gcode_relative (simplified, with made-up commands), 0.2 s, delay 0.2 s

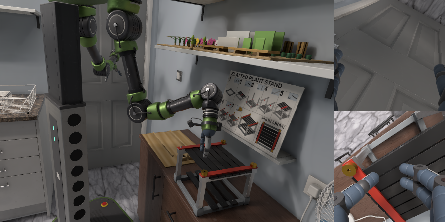R 217 -632 1054, 5 4 -100, 75 66 6, 29, tips 0 -23 145, 12 23 147, -12 22 146. L 532 685 1111, 33 34 -88, -94 6 -33, 126, tips 0 75 145, 12 -74 147, -12 -74 147. Base. Camera -440 -1066 1471, 66 68 -32, 73 -67 8

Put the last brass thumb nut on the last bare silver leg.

T1 G91 G1 X34.3 Y31.0 Z-2.6 A-0.3 B0.2 C5.3 S29.9
